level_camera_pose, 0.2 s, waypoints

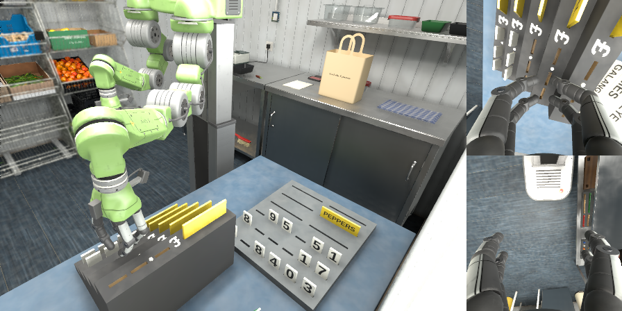R -463 515 1013, 0 100 0, 63 0 -78, 126, tips 18 -74 147, 18 74 147, -18 74 147, -18 -74 147. L -218 468 403, -2 100 -3, 88 1 -47, 15, tips 18 15 146, 18 -16 147, -18 -16 147, -18 16 147. Base. Camera 678, 2 52 85, 100 -4 0
R384629503500600500563500422126t500500500i500500500m500500500r500500500 L446617351498600497588501453015t500500500i500500500m500500500r500500500 B500500500

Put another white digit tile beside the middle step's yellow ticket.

L459615348498600496594500466016
